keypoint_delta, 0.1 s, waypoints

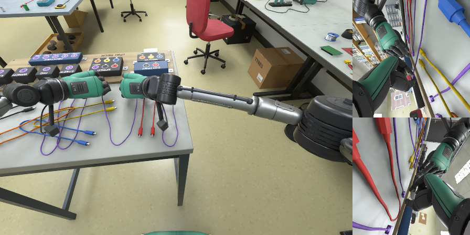R -144 372 442, -12 56 82, -99 -5 -11, 13, tips 15 27 124, 15 66 125, 6 44 75, -10 40 66, -22 39 60. L -259 360 433, -6 56 83, -99 4 -11, 2, tips 14 -35 124, 16 -60 125, 7 -45 63, -10 -43 57, -22 -41 52. Base. Head 0 40. Camera 400, 0 77 64, 100 0 0

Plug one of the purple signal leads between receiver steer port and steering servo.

R502504502491500500501500500t501504499i500497499m500500500r500500500l500500498 L501500500501499500492499499t501493498i501506498m500500499r500500500l500500500 E501500
